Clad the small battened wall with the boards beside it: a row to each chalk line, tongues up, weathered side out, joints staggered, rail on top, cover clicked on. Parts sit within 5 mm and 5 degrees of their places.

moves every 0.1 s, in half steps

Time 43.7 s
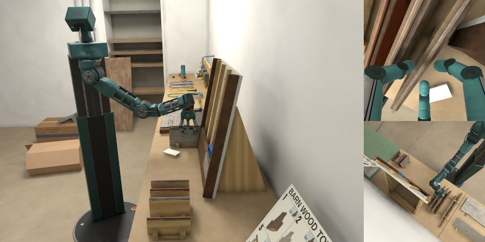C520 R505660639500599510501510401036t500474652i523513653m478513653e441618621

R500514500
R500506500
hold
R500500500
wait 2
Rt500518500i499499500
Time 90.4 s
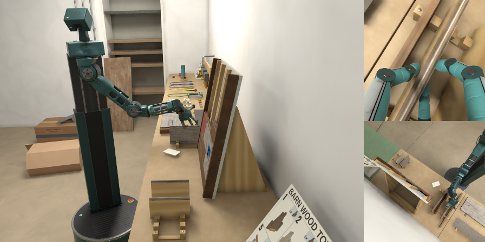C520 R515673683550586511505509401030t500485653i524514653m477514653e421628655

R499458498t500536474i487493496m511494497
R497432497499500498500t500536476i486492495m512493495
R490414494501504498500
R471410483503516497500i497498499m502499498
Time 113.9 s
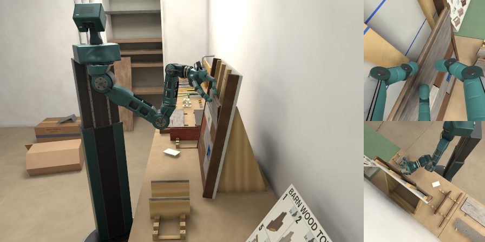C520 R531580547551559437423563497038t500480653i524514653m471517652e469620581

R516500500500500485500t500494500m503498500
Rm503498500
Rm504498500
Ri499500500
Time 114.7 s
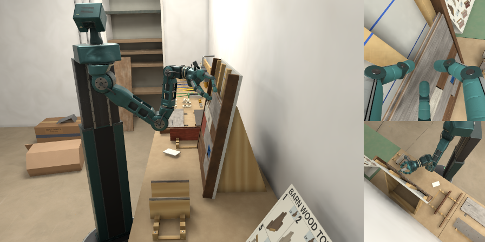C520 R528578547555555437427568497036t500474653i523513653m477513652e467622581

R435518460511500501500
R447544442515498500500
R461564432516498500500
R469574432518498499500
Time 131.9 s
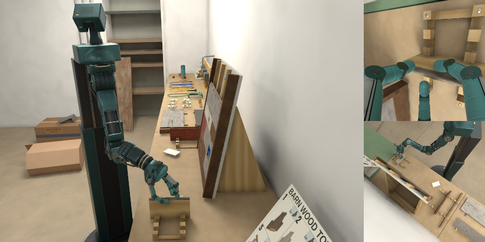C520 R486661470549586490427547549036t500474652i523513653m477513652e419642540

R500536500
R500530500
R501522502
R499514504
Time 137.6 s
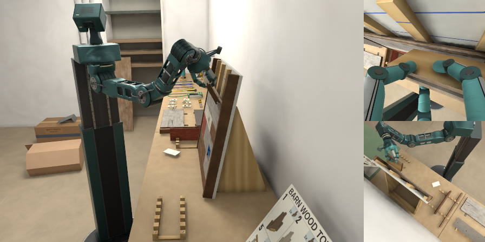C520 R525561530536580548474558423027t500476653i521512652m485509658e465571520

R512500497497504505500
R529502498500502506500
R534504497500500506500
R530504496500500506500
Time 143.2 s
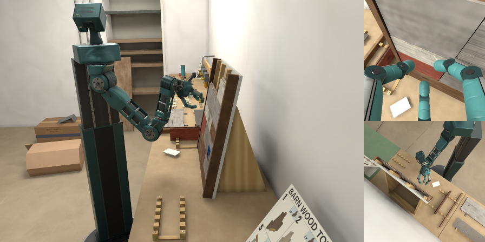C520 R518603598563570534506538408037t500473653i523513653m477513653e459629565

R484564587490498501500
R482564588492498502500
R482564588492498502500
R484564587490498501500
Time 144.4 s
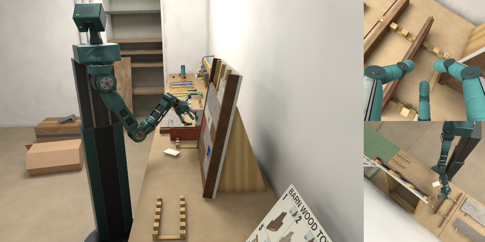C520 R514648653563576515508513401037t500473653i523513653m477513653e433644597

R511558561491500498500
R509546547493500498500
R505524526
R502506508
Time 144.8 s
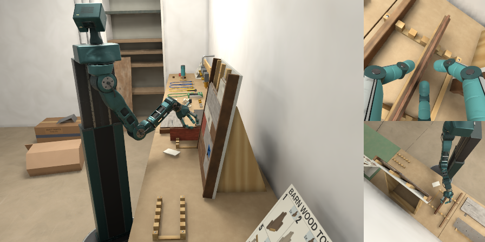C520 R515657661564576511507508401037t500473653i523513653m477513653e433644601

R500498500500500500500
hold
hold
R499518496
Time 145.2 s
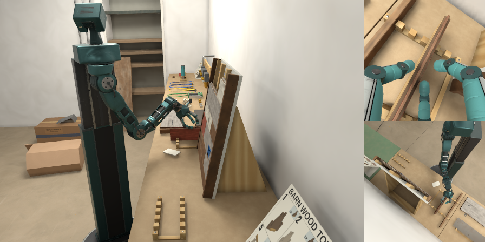C520 R515657661564576511507508401037t500473653i523513653m477513653e433643602

R498534494500502500500
R499540496
R500536500
R500530500
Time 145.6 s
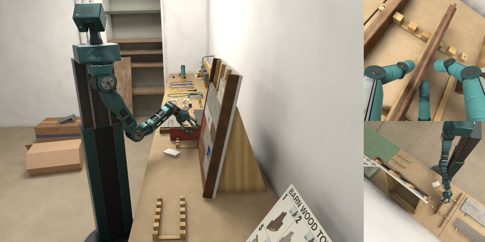C520 R515665661564576510506508401037t500473653i523513653m477513653e430645600

R499522502
R499514504
R499508504
hold
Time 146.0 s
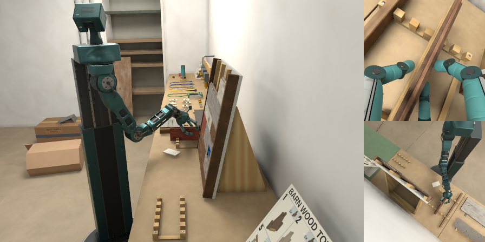C520 R515668661564576511507508401037t500473653i523513653m477513653e429645599

hold
hold
Rt500520499i499500500m501499500
hold
hold
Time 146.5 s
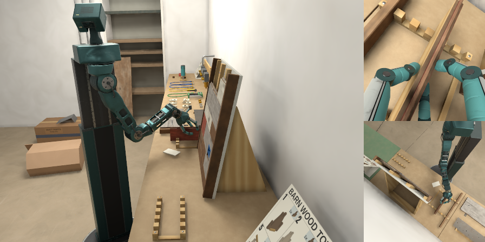C520 R515668661564576511507508401031t500483655i523514653m476514653e429645599

Rt500521494i498499499m502499499
Rt500529488i497498498m504498498
Rt500534482i495497497m505497498
Rt500539474i492496496m508495497
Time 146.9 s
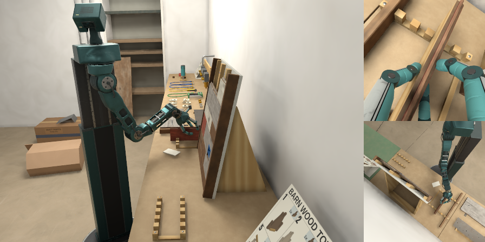C520 R515667662564576511507509401031t500486656i525514653m475514653e429645599

R501502498t500542467i490494495m510494496
Rt500542466i487493495m512493495
hold
hold
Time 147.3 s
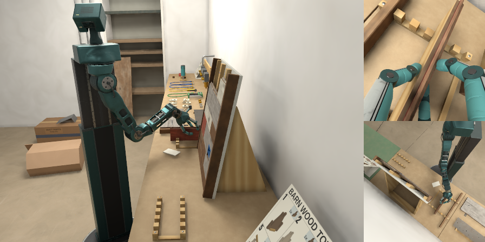C520 R515667661564576510506509401030t500487655i525514653m476514653e430645599

hold
R499482498
R499460498
R500430500
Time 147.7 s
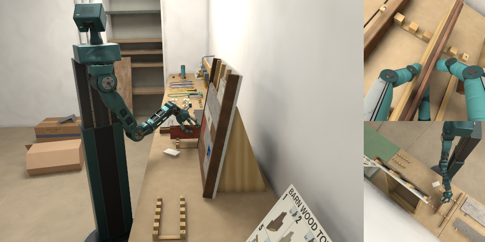C520 R515663661564577510506508401030t500487655i525514653m476514653e430645600

R492412500500502500500
R476402502501512502500
R459398503501524504500
R449400504503530503500
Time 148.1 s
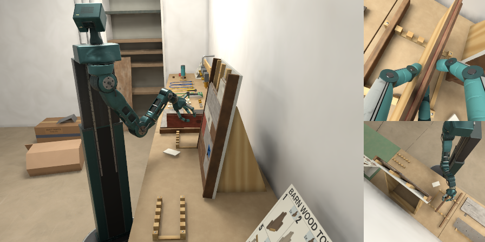C520 R509642661563578503494509401030t500487655i525514653m475514653e434641606

R445404503503534503500
R444408501503538503500
R444412501503538503500
R446416498504538501500
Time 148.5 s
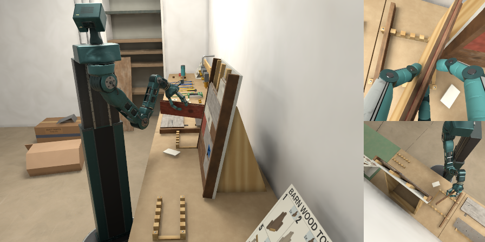C520 R497623661560579489467511406030t500487655i525514653m475514653e434635619

R448418493504538501500
R456422485504538499500
R465426478505538496500
R477432469507538494500
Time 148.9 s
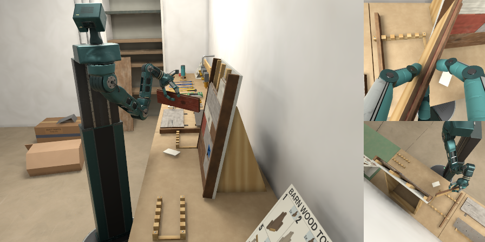C520 R488607657556579476443515419030t500487655i525514653m475514653e433625632

R491436461506536492500
R506440453504536491500
R518442443504536491500
R528444434503536489500
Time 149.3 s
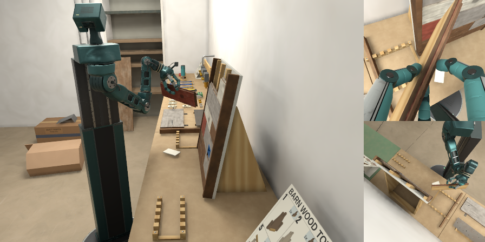C520 R490594645553577464425523438030t500487655i525514653m475514653e436618638

R536446428501536487500
R542448424501536489500
R545448421501534489500
R548450416501532489500
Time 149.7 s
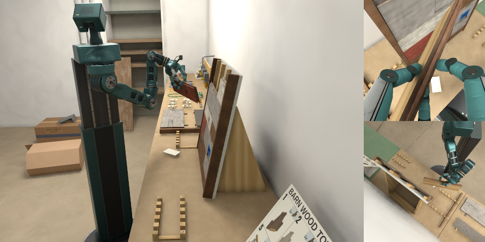C520 R499583628548573451413530460030t500487655i525514653m475514653e445611637

R547452415503532489500
R547454415503530489500
R546454417501530489500
R546454417501530489500
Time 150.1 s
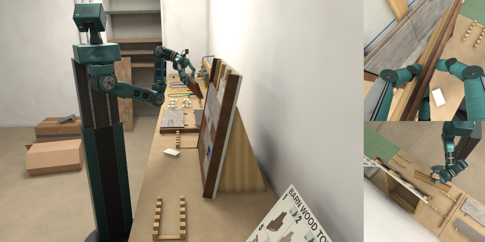C520 R510573609541571442409537482030t500487655i525514653m475514653e458604631

R545454415501530489500
R544456418501528489500
R541460422501526489500
R533466433500522492500
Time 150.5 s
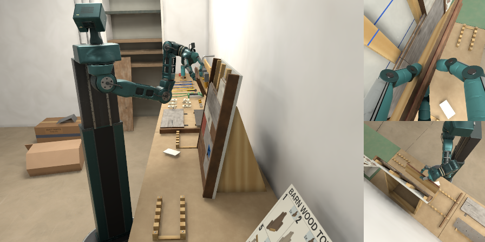C520 R519564591533569436410544501030t500487655i525514653m475514653e469597621

R523474448500518492500
R511484472
hold
hold
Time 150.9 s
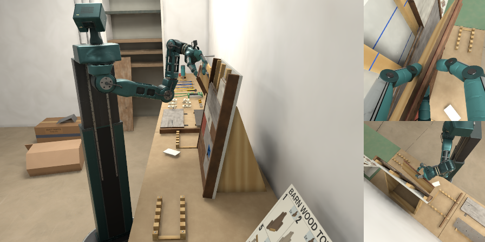C520 R521562586531568434411546507030t500487655i525514653m475514653e473594617

R499498502
hold
R501500502496494495500
R502502506495490491500
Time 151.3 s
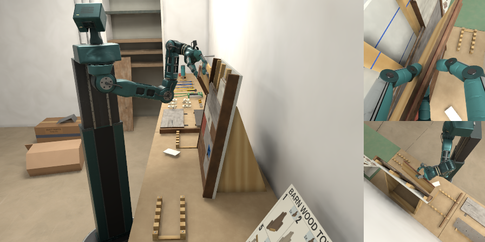C520 R522562586534566434413548503030t500487655i525514653m475514653e472595617

R514502506497492497500
R526502503499498504500
R529502500500500506500
R524502504499500504500
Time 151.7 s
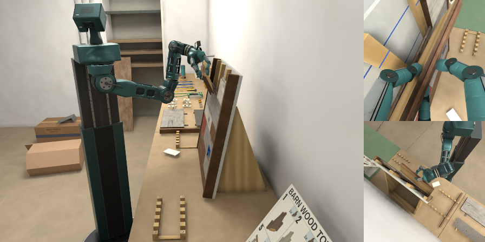C520 R527563587534567434411546501030t500487655i525514653m475514653e473595616

R513500509501500502500
R505500511
R504498507500496500500
R509500502500494500500
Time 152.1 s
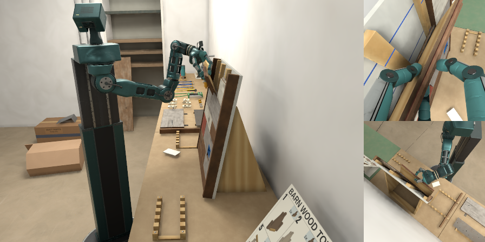C520 R529563588534567434411546500030t500487655i525514653m475514653e473594616

R514502498502492499500
R516506498502492499500
R510508499
R502510501
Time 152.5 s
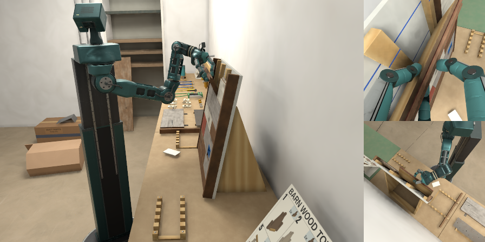C520 R532565588537568436411546497030t500487655i525514653m475514653e474595614

R498508501
R496506501
hold
hold
hold
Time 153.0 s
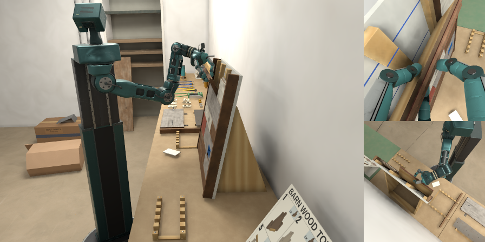C520 R531565588538567436412547497031t500486655i525514653m475514653e473596614

R500504500t500504499i498499500m501499500
Rt500501500i499500500m501500500
Rt500499500i501501500m499501500
Ri502501500m498501500
R502500499500500500500t500500499i502501500m497502500
R500496500501500498500t500499499i503502500m497502500
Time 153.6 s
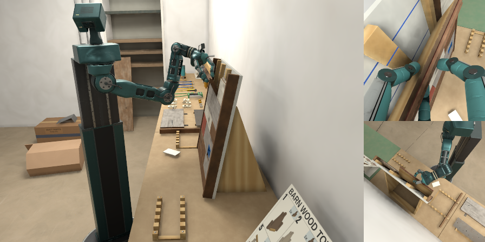C520 R531566588537567436411546497036t500483656i527516653m474515653e473597614

R498492501501500496500t500492497i506503499m494503499
R496490499500500494500t500487496i506503499m495503499
R494488500500500492500t500491498i503502499m496502499
R496486501499500490500t500497500i499500500
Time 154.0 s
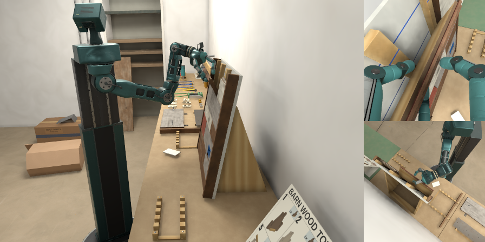C520 R531564588540566437413550497052t500472652i532519652m467519652e473597614

R502478499499500488500i497498500
R506476500500500485500t500502500i496498500
R515480500500500484500t500501500i496498500m501499500
R521488501499500482500i496498500m502499500
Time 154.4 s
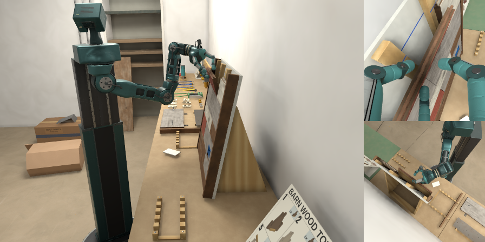C520 R532559588547561436419559497049t500473653i529517652m467519652e473597615

R523496500499500482500i496498500
R523500500500500484500i496498500m503498500
R515502500i496498500m503498500
Rm504498500
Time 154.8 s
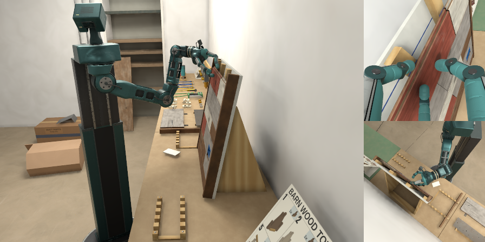C520 R537558588553555436426567496043t500473653i524514652m470517652e472600614

Rm504498500
Rm504498500
R496496499m504498500
R473486499m504498500
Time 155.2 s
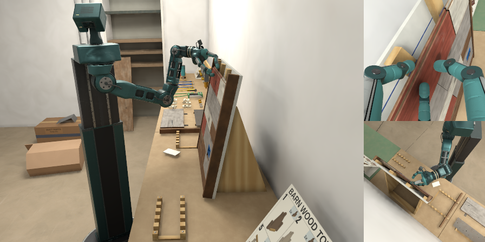C520 R537558588553555436426567496038t500473653i523513652m474515652e472600614

R447480504
R439500527499490504500
R444528553496480509500
R459552569494472514500
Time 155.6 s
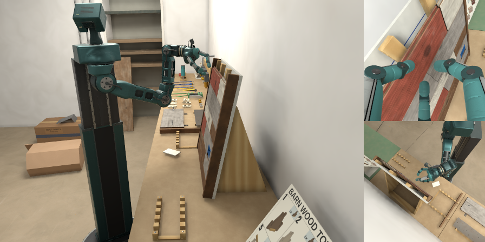C520 R525559594557556440425565490036t500473653i523513652m477513652e467602620

R475566575494468516500
R485572575494468516500
R489574574494470516500
R489574574494468516500
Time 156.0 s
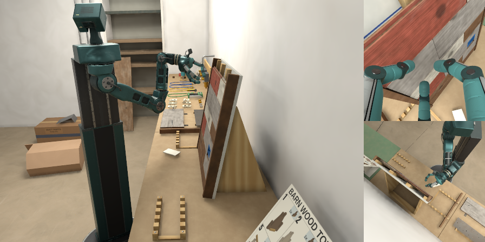C520 R521574611563560451423555469036t500473653i523513652m477513652e458613623

R487574574494468516500
R489574574494468516500
R491576575494468516500
R495576572494466516500
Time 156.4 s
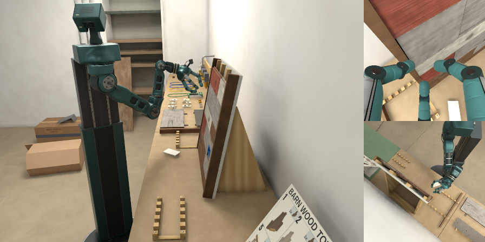C520 R519591627566566463427544448036t500473653i523513652m477513652e450622623

R494576570494466516500
R494578570494468516500
R497580571494468516500
R496578569496468516500
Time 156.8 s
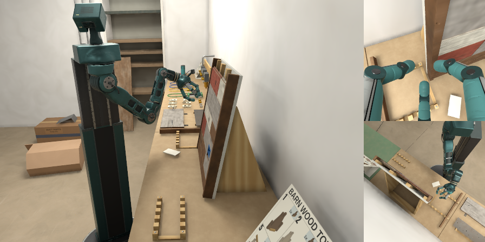C520 R518608643565572476437532429036t500473653i523513652m477513652e445628620

R496578568496466516500
R496580568496466516500
R496580568496468518500
R496580568496468518500
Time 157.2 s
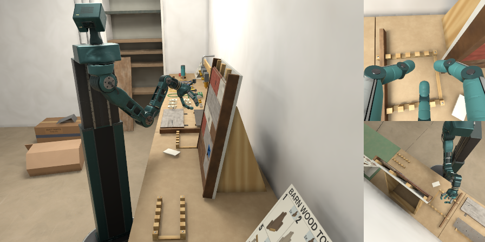C520 R517626659560579488453522414036t500473653i523513652m477513652e442631618

R496580568496466516500
R493582566496466516500
R491582567496468518500
R491580565498468517500
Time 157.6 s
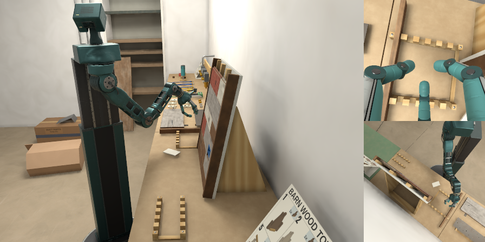C520 R515644674551586498473514405036t500473653i523513652m477513652e442631618

R491580565498466517500
R490578561498468515500
R489572557500470515500
R487560549499474513500
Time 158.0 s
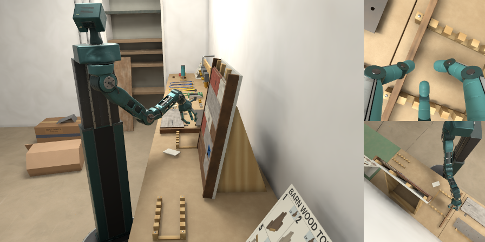C520 R512661687539592507494510401036t500473653i523513652m477513652e444628621

R490546538500480508500
R493526521501488504500
hold
hold
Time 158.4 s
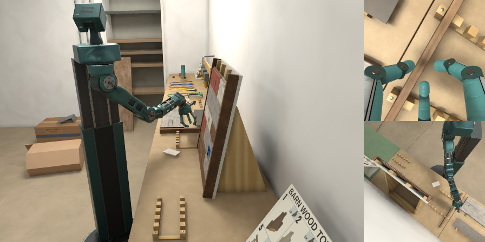C520 R510668693534593511504510401036t500473653i523513652m477513652e445626622

hold
R500518500
R498534501501500502500
R498540501
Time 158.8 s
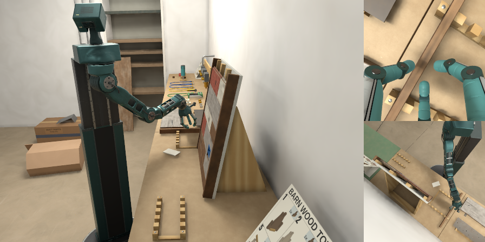C520 R510672693534594511504510401036t500473653i523513652m477513652e445626622

R500536500500500500500
R500530500
R499522502
R499512504
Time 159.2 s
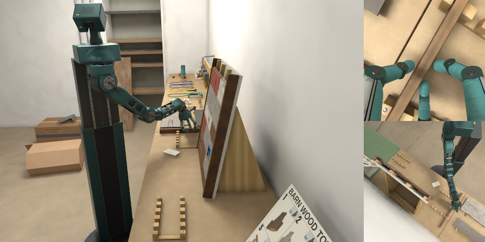C520 R510678693534594511504510401036t500473653i523513652m477513652e445626622

R499506504
hold
hold
hold
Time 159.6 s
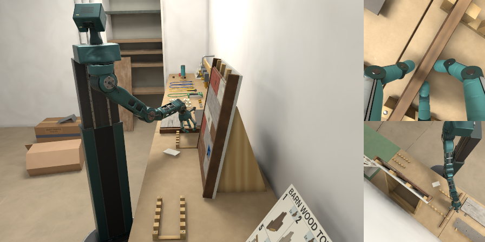C520 R510679694534594511504510401036t500473653i523513652m477513652e445626622

Rt500520499i499500500m501499500
hold
hold
Rt500521494i498499500
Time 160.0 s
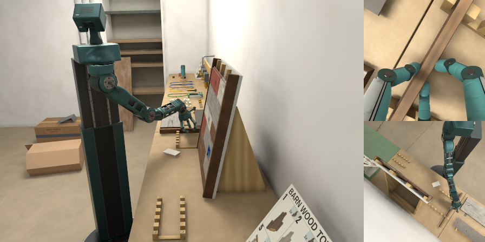C520 R510679694534593511504510401030t500484655i523514653m477513653e445626622

Rt500529488i497498500m503498500
Rt500534483i495497499m504498500
Rt500539475i493496498m506496499
Rt500542468i491495497m508495498
Rt500542467i489494496m510494497
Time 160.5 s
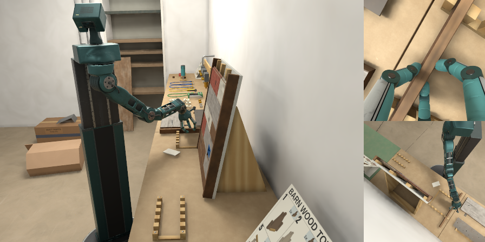C520 R510679694534593511504511401030t500486656i524514654m476514654e445626623

hold
hold
hold
R499484496
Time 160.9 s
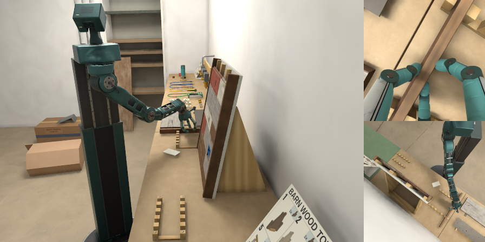C520 R510679694534593511503510401030t500486655i524514654m476514654e445626623

R499462496
R501432498499500498500
R501412496499500496500
R500398494500502492500
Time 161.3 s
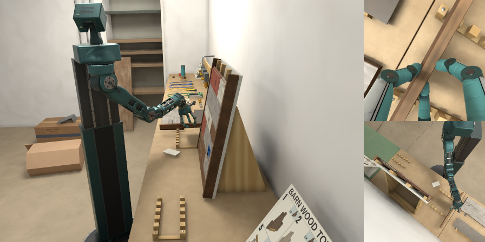C520 R510666693535593510503510401030t500486655i524514654m476514654e445625623

R500392492499506488500
R499392488500508484500
R498392484499510482500
R496392478499512482500
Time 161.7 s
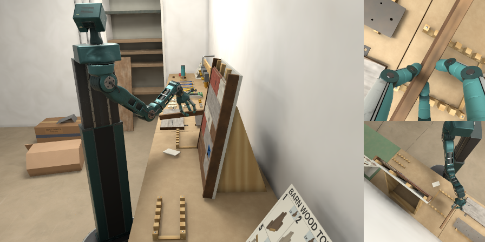C520 R510643690546589508499510400030t500487655i524514654m476514654e444624625

R496390476501514481500
R493394475501514479500
R493396475499514480500
R493394475499514480500
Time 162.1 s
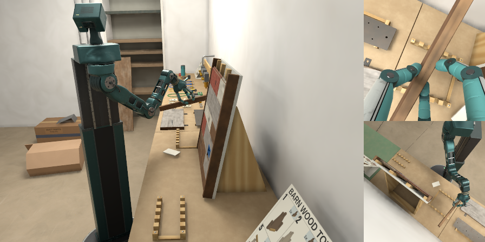C520 R509620685559581503490511401030t500487655i524514654m476514654e444621629

R493394473501514479500
R492396471501514481500
R492396469501514481500
R491396467503514481500
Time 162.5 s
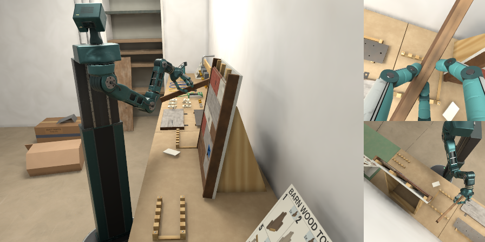C520 R508597678570572497482514403030t500487655i524514654m476514654e444614635

R490400463503514481500
R493402458504516482500
R494402454505518482500
R495406445508520483500
